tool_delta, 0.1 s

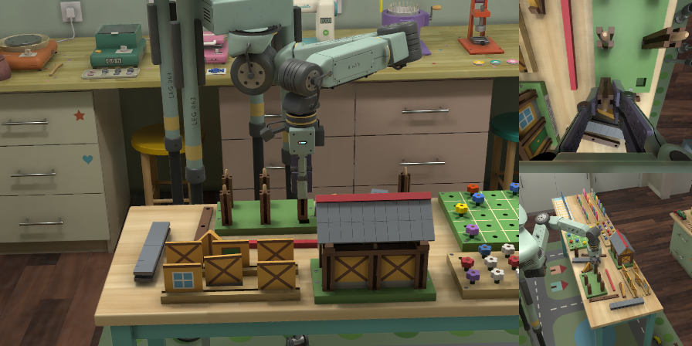R 68 731 1537, 0 100 -1, 0 1 100, 21. Base. Camera 831, -1 41 91, 100 3 0

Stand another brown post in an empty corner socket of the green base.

R496500507500500500488
